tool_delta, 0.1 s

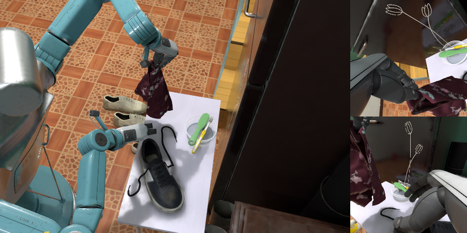R -56 1005 718, 7 76 65, 99 -15 7, 47, tips 15 16 124, 21 78 125, 4 77 126. L 7 860 881, -21 95 24, -92 -11 -37, 0, tips 14 -38 125, 22 -49 125, 4 -47 126. Camera 1807, 5 79 61, 100 -6 0

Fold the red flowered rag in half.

R502507499496508508501t500500500i500500500m500500500 L494501494495496486501t503472488i497517492m501509495
